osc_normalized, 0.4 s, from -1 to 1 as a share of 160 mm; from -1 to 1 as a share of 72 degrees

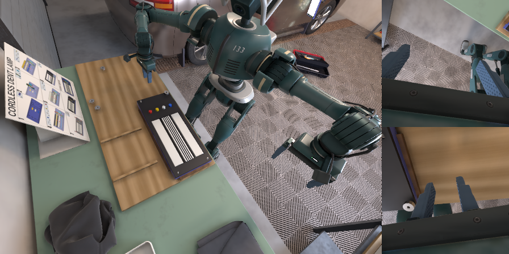R 343 -273 921, 0 1 -100, -14 -99 -1, 36. L 352 479 1101, 0 0 -100, 0 -100 0, 110. Base. Camera 748 365 1564, -47 -34 -82, -71 69 12

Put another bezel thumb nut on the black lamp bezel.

[0.213, -0.546, 0.002, 0.002, -0.002, 0.404, 0.35, 0.000, 0.000, 0.000, 0.000, 0.000, 0.000, -1.00, 0.000, 0.000, 0.000]
